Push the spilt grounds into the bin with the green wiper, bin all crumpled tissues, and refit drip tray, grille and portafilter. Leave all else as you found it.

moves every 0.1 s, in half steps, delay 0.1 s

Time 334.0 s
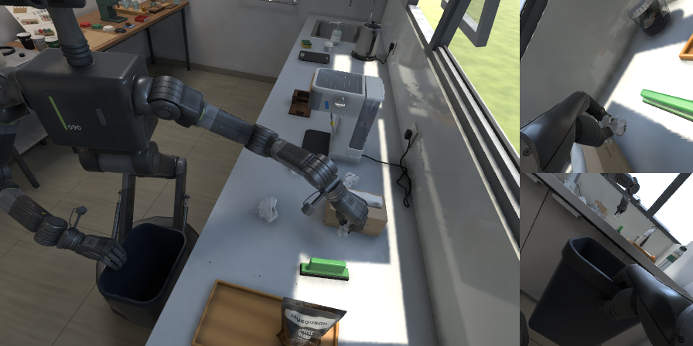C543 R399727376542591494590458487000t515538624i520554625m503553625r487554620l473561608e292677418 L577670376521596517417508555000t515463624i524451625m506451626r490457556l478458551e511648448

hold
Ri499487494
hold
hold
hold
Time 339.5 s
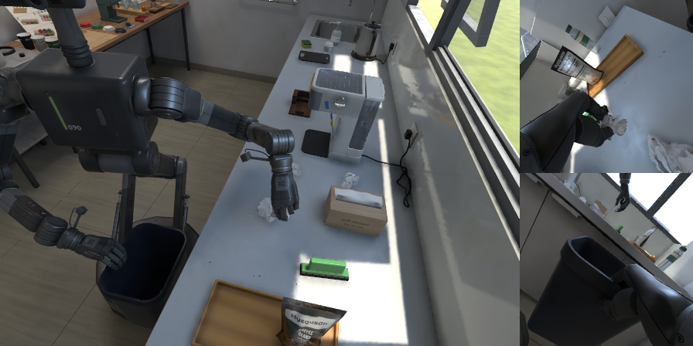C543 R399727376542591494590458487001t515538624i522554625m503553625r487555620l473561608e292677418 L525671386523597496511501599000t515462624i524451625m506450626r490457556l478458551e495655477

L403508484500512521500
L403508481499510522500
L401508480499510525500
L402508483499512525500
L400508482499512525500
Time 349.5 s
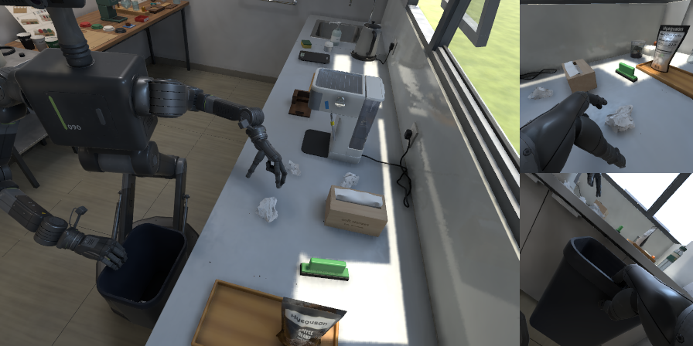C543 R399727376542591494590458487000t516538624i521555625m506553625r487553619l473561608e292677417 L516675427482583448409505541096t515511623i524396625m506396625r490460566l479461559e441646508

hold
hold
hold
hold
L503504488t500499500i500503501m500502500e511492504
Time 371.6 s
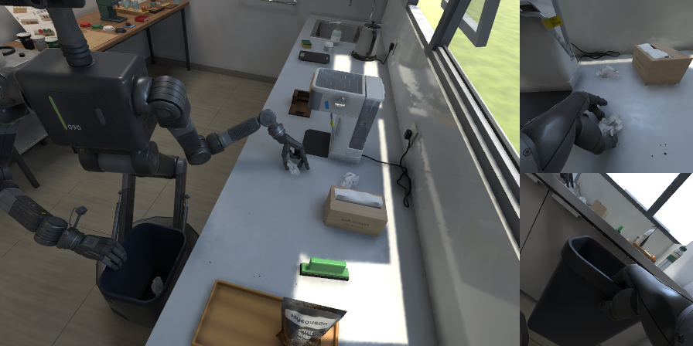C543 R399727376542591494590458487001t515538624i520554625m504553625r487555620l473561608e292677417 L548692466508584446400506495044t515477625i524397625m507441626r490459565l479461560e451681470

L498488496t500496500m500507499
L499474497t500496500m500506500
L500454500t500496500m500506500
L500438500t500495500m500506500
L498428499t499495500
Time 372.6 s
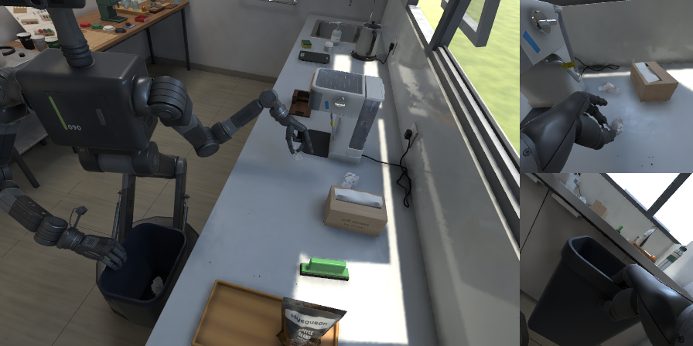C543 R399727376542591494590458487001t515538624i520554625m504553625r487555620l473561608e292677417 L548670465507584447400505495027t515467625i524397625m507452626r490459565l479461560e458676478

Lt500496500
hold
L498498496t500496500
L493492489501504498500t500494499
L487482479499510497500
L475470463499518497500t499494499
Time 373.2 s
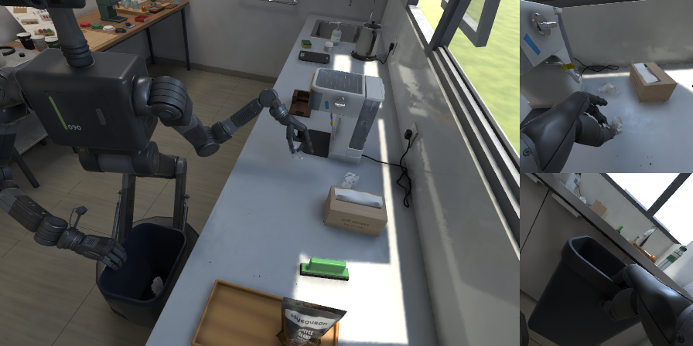C543 R399727376542591494590458487001t515538624i520554625m504553625r487555620l473561608e292677417 L547669464507584446400506497025t516464625i524397625m507451626r490459565l479461560e458676478

L465460448499526497500
L462454439499532497500t499494500
L459452435499534497500t499494499
L457450431499534497500t499491499e527490502
L457450431498534499500t499490496i500503501m499507497l500500499e529488503
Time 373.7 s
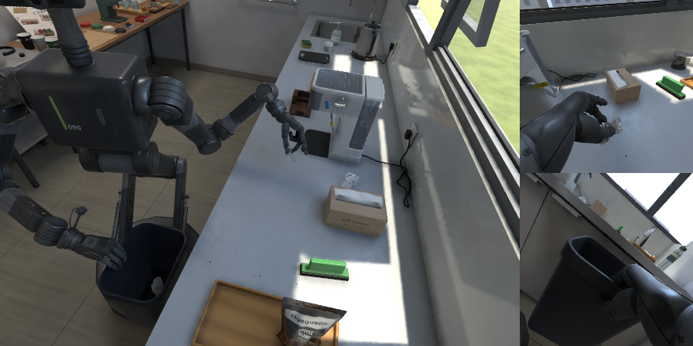C543 R399727376542591494590458487001t515538624i520554625m504553625r487555620l473561608e292677417 L538660451496584446402508520024t516462626i524397625m507450627r490459565l479461560e460675480

L457450431499536497500t501477490i499510503m498513493r500500498l500500498e521476524
L456454433499536497500t503465481i499518503m497520487r500500497l501500497e513466542
L451466437498534499500t503465480i499517503m497521486e507470536
L445482439497534498500t501481488i500512502m499512492r500500497l501499497e504488514
L437504441497532498500t499496498m499503499r500500497
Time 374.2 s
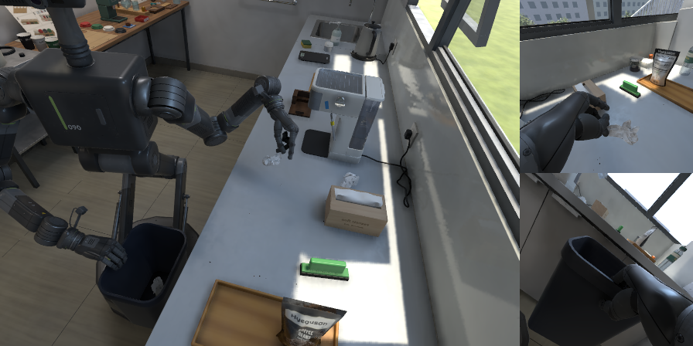C543 R399727377542591494590458487001t515538624i520554625m504553625r487555620l473561608e292677418 L524648431479584450416511554000t520429610i523414629m504467616r490459563l479460557e466668486

L432524445498532499500t495528515i501485496m502486509r500500504l500501503
L428534449498534499500t495525514i501486496m502486509
L425538450498534499500t496525511m502484507
L424540452498532499500t496514505i500499499m501489504l500500501
L427540451498532499500i500504500e463526472
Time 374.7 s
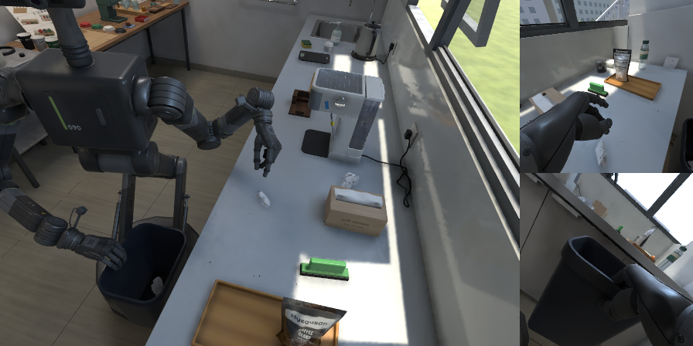C543 R399727376542591494590458487001t515538624i520554625m504553625r487555620l473561608e292677418 L504656417465584458437513577007t518451622i524402625m506456623r490459566l479461560e457674481

L436544451498532499500i500505500e470518480
L445548452500532500500i500504500e476504502
L445550452500534500500i500504500e478502501
L443550451498534499500i500505500
L439550446498532499500e484508491
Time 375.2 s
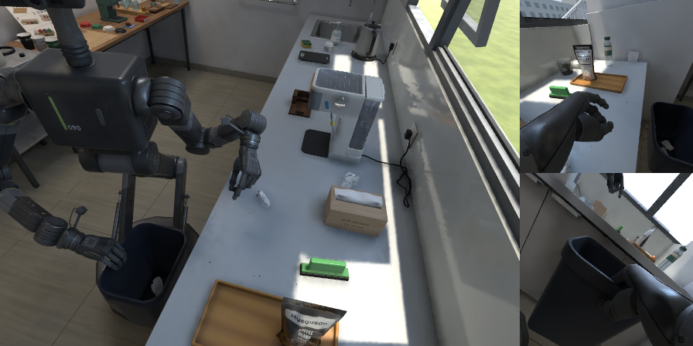C543 R399727376542591494590458487001t515538624i520554625m504553625r487555620l473561608e292677418 L487669405454583470464514592007t518453623i524409626m506454623r490459566l479461560e450678477

L433550443498532499500i500504500e492502502
L427546442498532499500i500505500e500496507
L422542443498532499500t497506501e518486517
L416538445498532499500i500505500e539478525
L411536446500530500500i500505500e558476520
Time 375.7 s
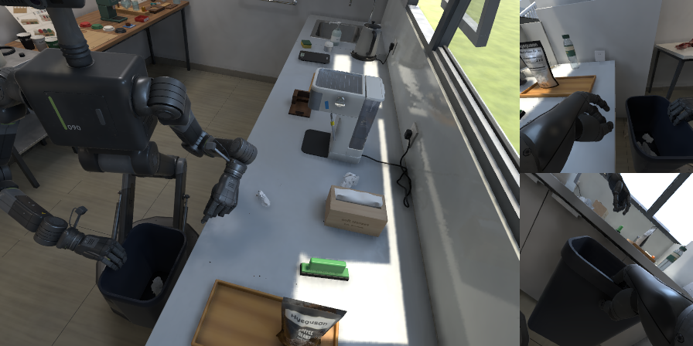C543 R399727376542591494590458487001t515538624i520554625m504553625r487555620l473561608e292677418 L467682390447583484495515599003t518453623i524416625m506454623r490459566l479461560e454676480

L406530451498530499500i500505500e570478506
L403524456498532499500t498506501i500505500m500495502e565492484
L409526457498532499500i500505500
L419532453498532499500t498506501i500505500
L426536453498530499500t498505501i500505500m500498501
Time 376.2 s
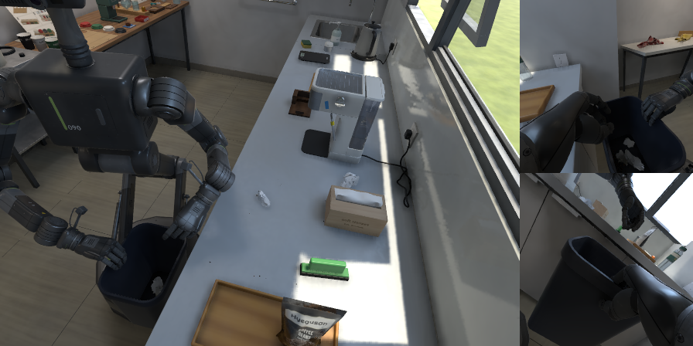C543 R399727376542591494590458487001t515538624i520554625m504553625r487555620l473561608e292677418 L442691378445584500525516595007t517458624i524423626m506450625r490459566l479461560e468677472

L435532456500526500500i500505500
L453524469500520500500i500505500
L469516478498512499500t499501500i500505500
Rt504531484i500486494 L485506489498506499500i500506500
L495500497500502500500t500501500i500506500
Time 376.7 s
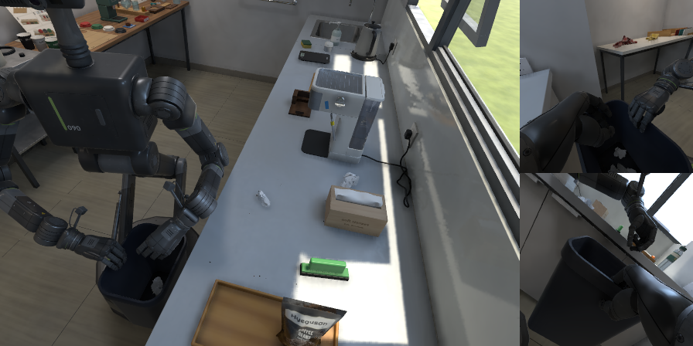C543 R399727376542591494590458487001t515538624i520554625m504553625r487555620l473561608e292677418 L428698370447584510543517589007t515462624i524431626m506449625r490459566l479461560e469681460

Li500506500
Ri499488495 Lt500501500i500506500
Li500506500
Li500506500
L501500498t500501500i500506500
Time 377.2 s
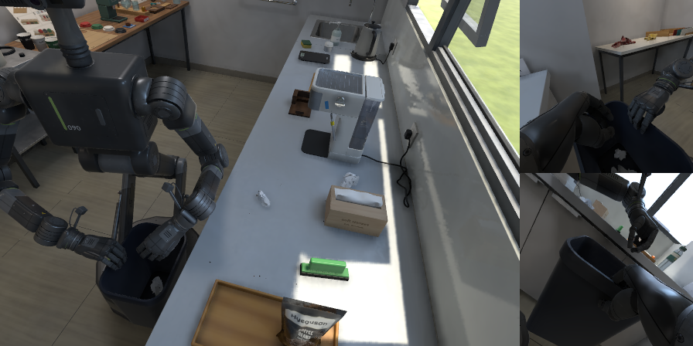C543 R399727376542591494590458487001t515538624i522554625m504553625r487555620l473561608e292677418 L428698370447584510544517588004t515463624i524439626m506449625r490459566l479461560e469681460

Li500506500
Li500506500
L500498500t501493498i499504498m500503498r500500499
Lt502479493i498509496m499510495r500500497l500499498
Lt504468485i496514493m499515491l501500497
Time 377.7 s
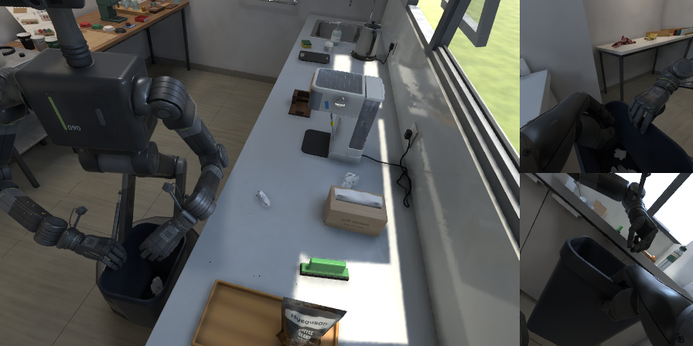C543 R399727376542591494590458487001t515538624i522554625m504553625r487555620l473561608e292677418 L429698370446584510544517588000t515461623i523449625m506451625r490459566l479461560e469681460

L504492498t503478490i498507496m500508495l501500498
L509476496t500508502i502486503m502483503r500500501l501500500
L520454493t499541505i503464504m501457506l500500502e516498484
L531430490t498552503i504455501m502449503r500500502
L543420493502496501500t499544500i500465498m499465500
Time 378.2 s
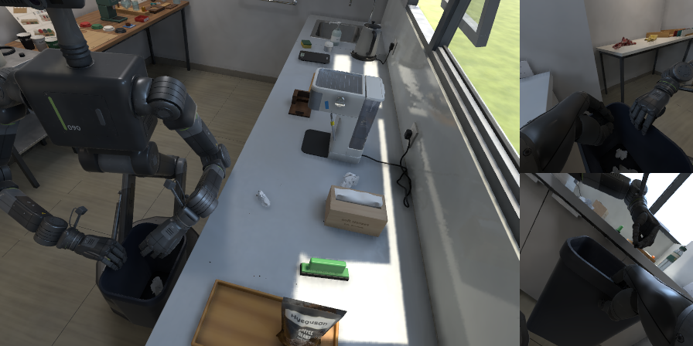C543 R399727376542591494590458487001t515538624i522554625m504553625r487555620l473561608e292677418 L431693369447584510544517588011t516463624i524435628m507439626r491459564l479461558e471681458

L555426501502490504500t500523497i498482497m499480497l500500501
L569442517503482506500
L579466532504476509500e499486550
L588482539505470512500e479488564
L592488544505466512500e473486567
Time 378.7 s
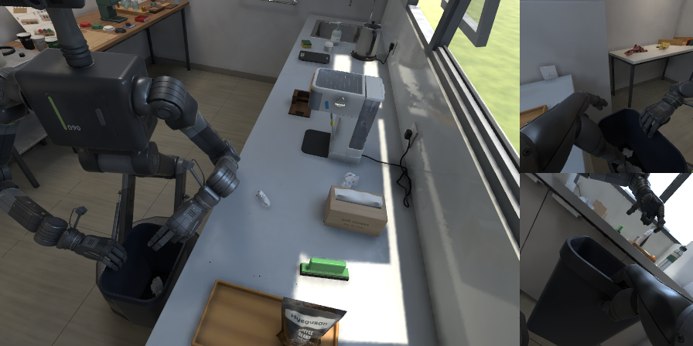C543 R399727376542591494590458487001t515538624i522554625m504553625r487555620l473561608e292677418 L450675373441581503528517594094t515508624i524399626m506399626r491459566l479461560e477676464

L594490545505464512500e474486561
L594492545506464513500e474486552
L592492544506464513500
L592492544506464513500
L588494551506466510500
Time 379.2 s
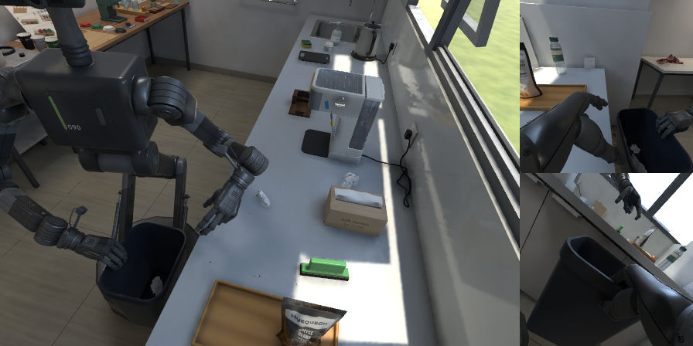C543 R399727376542591494590458487001t515538624i522554625m504553625r487555620l473561608e292677418 L476672385433573485493514599094t515508624i524399626m506399626r491459566l479461560e471672477

L581494560505466507500
L566496573508464502500
L555498585509464496500
L547498594508464493500
L544498597509464492500
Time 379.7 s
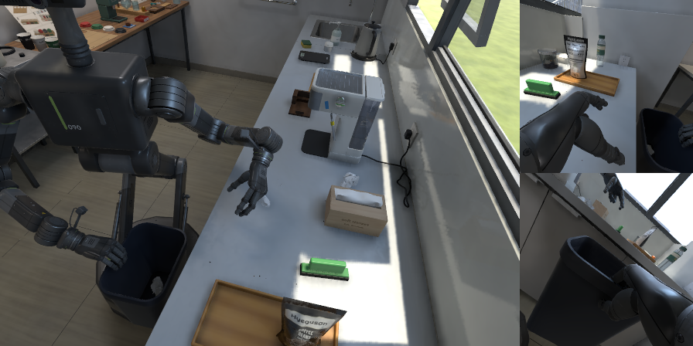C543 R399727376542591494590458487001t515538624i522554625m504553625r487555620l473561608e292677418 L496671404440573467460508591094t515508624i524399626m506399626r491459566l479461560e460666490

L543500598509464492500e440480537
L544500597509466492500e445484528
Rt504531485m501488493r500496498 L541498593509466492500
L539498589509468492500e459492511
L533500575508472493500e472514488
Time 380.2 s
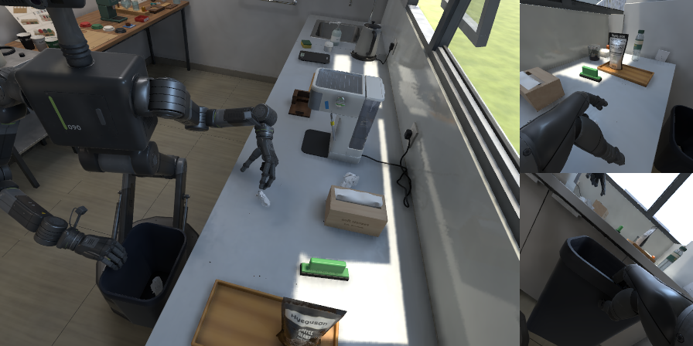C543 R399727376542591494590458487001t515538624i522554625m505553625r487555620l473561608e292677417 L508671428457579456434506575094t515508624i524399626m506399626r490459566l479461560e447662497

Rm498490494r501497499 L524500551506480494500e486526476
L514500529504490498500e495520481
L504500509503496499500e501508491
Rm501489493
hold
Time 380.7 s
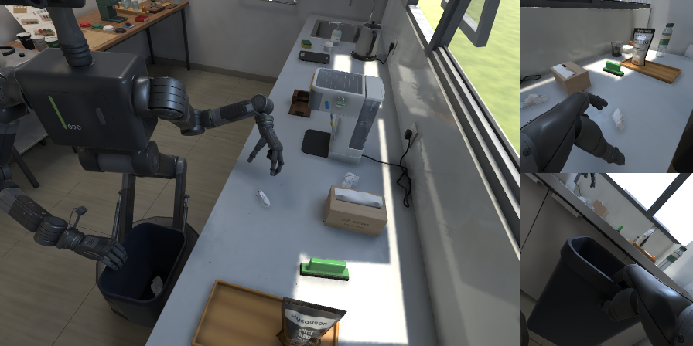C543 R399727376542591494590458487000t516538624i522554625m504553625r487554620l473561608e292677417 L514672441468583454423505563094t515508624i524399626m506399626r490459566l479461560e443666493

hold
Rm499490494r500497498
hold
L498496496
hold
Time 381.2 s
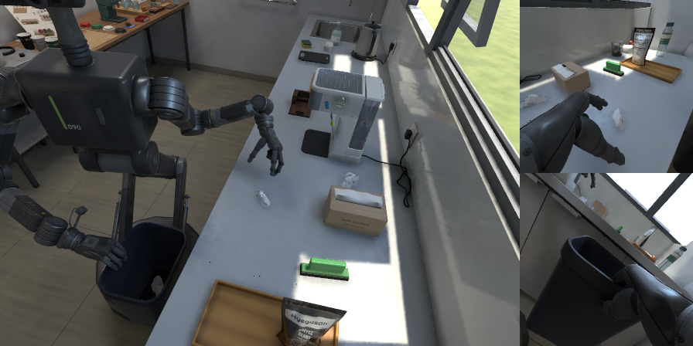C543 R399727376542591494590458487001t516538624i522554625m506553625r487554619l473561608e292677417 L514672441468583454423505564094t515508624i524399626m506399626r491459566l479461560e443666494

hold
L498498499
hold
Lt500497500i500501500m500502500
L499496497500506500500t500491500i500507500m500508500
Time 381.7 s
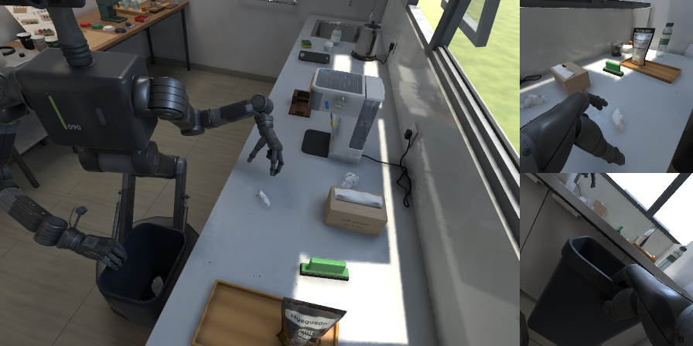C543 R399727376542591494590458487001t516538624i522554625m506553625r487554619l473561608e292677417 L514672441468583454423505564094t515508624i524399626m506399626r491459566l479461560e443666494

L502494497500512500500t500489500i500510500m500511500
L504492493498520499500t500496501i500501500m500502500
L507490492497528498500t500484501i500506501m500507500r500500498l500500498
L507486492498534496500t500498500i500502500m500502500r500500501l500501500
L507486492499536497500t500501499i500501499l500500501
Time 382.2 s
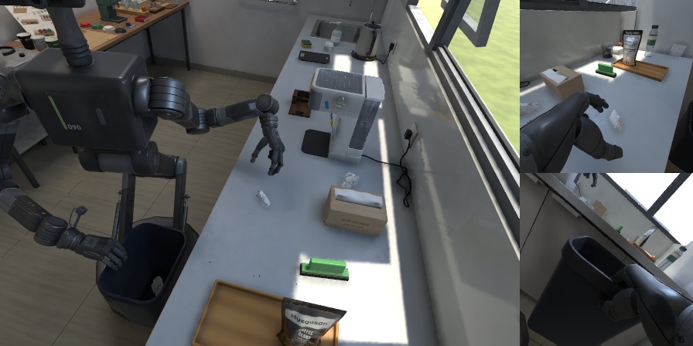C543 R399727376542591494590458487001t516538624i522554625m506553625r487554619l473561608e292677417 L515670440461582459436507576071t515493626i523407627m506408626r491459565l479461559e453663495

L506486490498536499500t500506499i500499499l500500501
L506486490497536498500t500501500i500497500m500501500
L508486491498536496500t500485500i500505501m500508499r500500498l500499498
L508486491499536497500t500500499i500501500m500500499r499500500l501500500
L505484491498536499500t500497500m500501500e551474499
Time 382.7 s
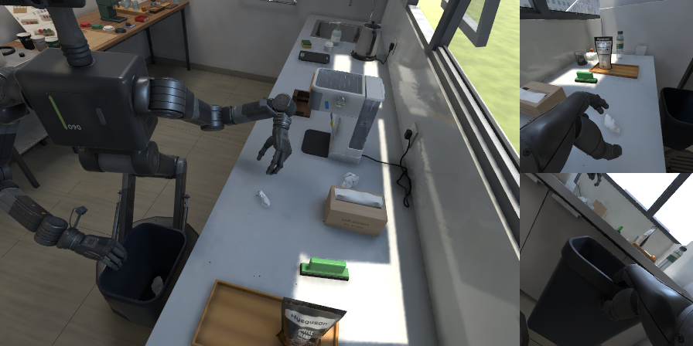C543 R399727376542591494590458487001t516538624i522554625m506553625r487554619l473561608e292677417 L517667439452583471462510592069t515494625i524407626m506412625r491459566l479461559e465659495

L505484491497536498500t500508499i500500499m500495500r500500501l500500501e547464506
L505486491498534496500t500505500e547466502
L504486489499534497500m500498500
L504490486499536497500
L505496484498536496500e544474488
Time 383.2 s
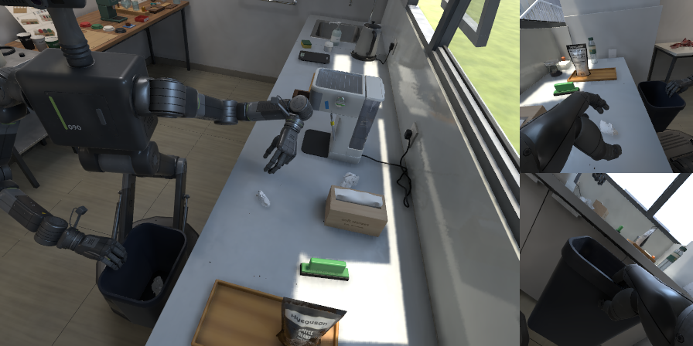C543 R399727377542591494590458487001t516538624i522554625m506553625r487554619l473561608e292677418 L519663437446584489499512599072t515497624i523410625m506410625r490460566l478461560e482651493

L501506475499534495500e539470492
L497520468502534492500e537480484
L495530460503534490500e536494474
L494536455503534488500
L493536457503532488500
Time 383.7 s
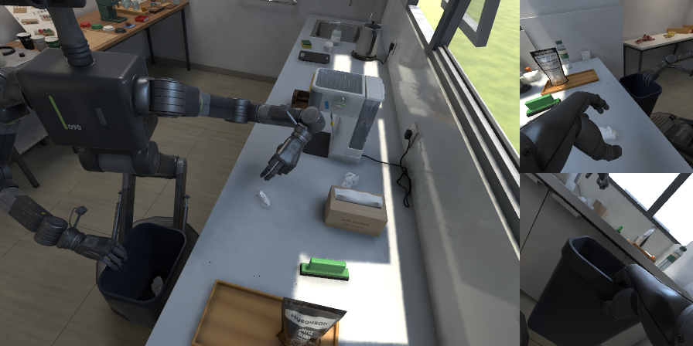C543 R399727377542591494590458487001t516538624i522554625m506553625r487554619l473561608e292677418 L519669430451587507533510594072t515497624i523410625m506410625r490460566l478461560e492647487

L494532462503528488500
L494524471502522492500
L495514481500514496500
L496506491
L498500496501500498500
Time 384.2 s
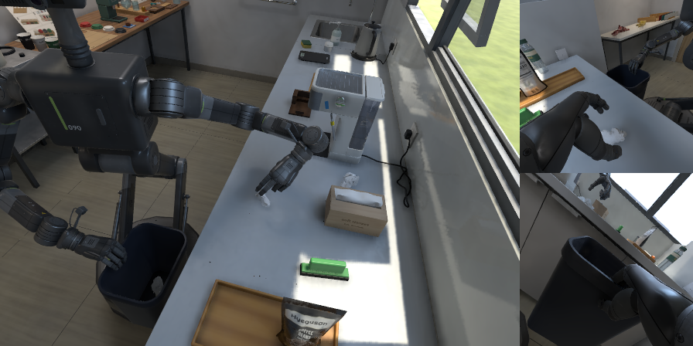C543 R399727376542591494590458487001t516538624i522554625m506553625r487554619l473561608e292677418 L518676423460590518552506585072t515497624i523410625m506410625r490460566l478461560e496647482

hold
hold
hold
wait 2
Rt502532484i498487494r501497499
hold
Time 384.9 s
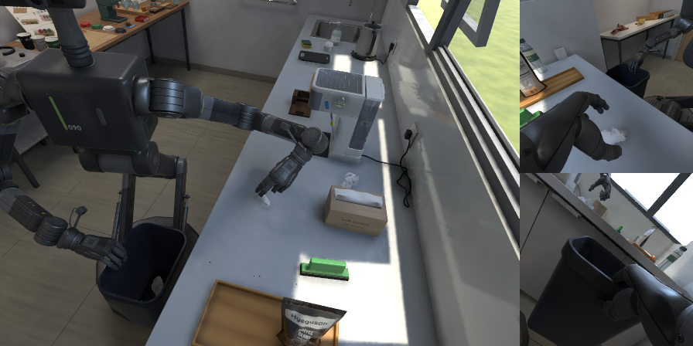C543 R399727376542591494590458487001t516538624i522554625m506553625r487554619l473561608e292677418 L518676423461590518552505585072t515497624i523410625m506410625r490460566l478461560e496647482

hold
hold
L499510497t500495500i500505500m500505500
L499524497
L497538498i500505500m500505500
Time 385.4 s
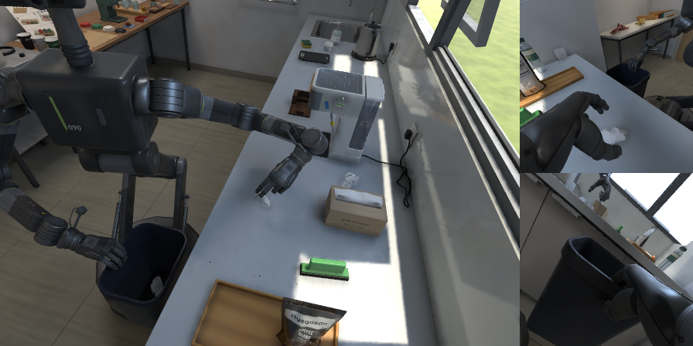C543 R399727376542591494590458487001t516538624i522554625m506553625r487554619l473561608e292677418 L519679423461590518552505585065t515494624i523414625m506413625r490460566l478461560e496648482

L494546499t500496500i500505500m500505500
L492546498t500496500i500505500m500505500
L491542499t500496500i500505500m500505500
L490532501t500496500i500505500m500505500
L491522499t500496500i500505500m500505500
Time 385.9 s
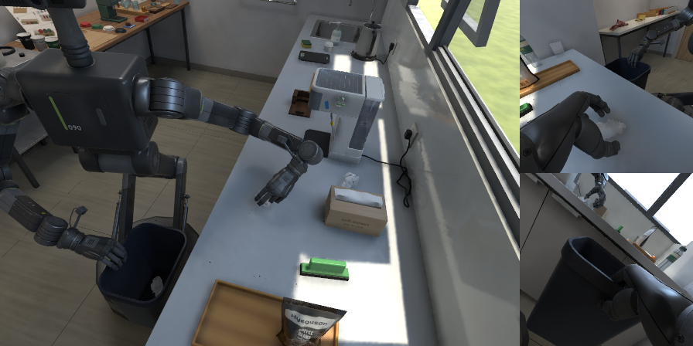C543 R399727376542591494590458487001t516538624i522554625m506553625r487554619l473561608e292677418 L517691423461590518552505585053t515488624i523420625m506420625r490460566l478461560e493652482

L494512499t500496500i500505500m500505500
Lt500496500i500505500m500505500
L498500499t500496500i500505500m500505500
Lt500496500i500505500m500505500
Lt500496500i500505500m500505500
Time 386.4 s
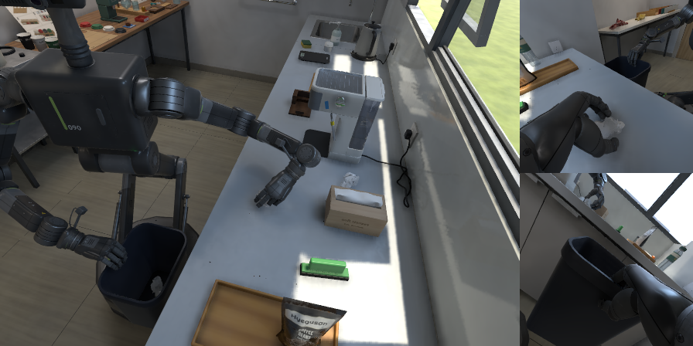C543 R399727376542591494590458487001t516538624i522554625m506553625r487554619l473561608e292677418 L516693423461590518552506585041t515483624i523428625m506426625r490460566l478461560e492653482

Lt500495500i500505500m500505500
Lt500495500i500505500m500505500
Lt500495500i500505500m500505500
Lt500495500i500505500m500505500
Lt500495500i500505500m499505500
